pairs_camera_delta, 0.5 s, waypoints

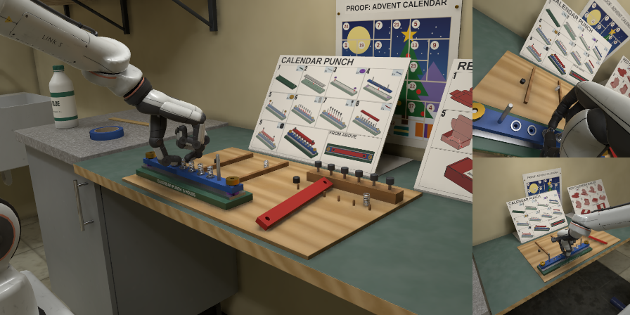R -118 17 1073, 12 95 30, 90 -23 37, 0, tips 25 51 154, 26 79 157, 10 64 89, -15 60 80, -31 60 72. Base. Camera 1229, -5 -96 -28

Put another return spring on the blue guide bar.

position x=+0 y=+4 z=+0 rotation rx=-0.3 ry=-0.7 rz=-0.1 grip=+1 thumb thumb_x=+1 thumb_y=+5 thumb_z=-2 index index_x=+1 index_y=-6 index_z=-3 middle middle_x=+0 middle_y=+0 middle_z=+0 ring ring_x=+0 ring_y=+0 ring_z=+0 little little_x=+1 little_y=+0 little_z=+0 | base forward=+0 left=+0 turn_left=+0.0
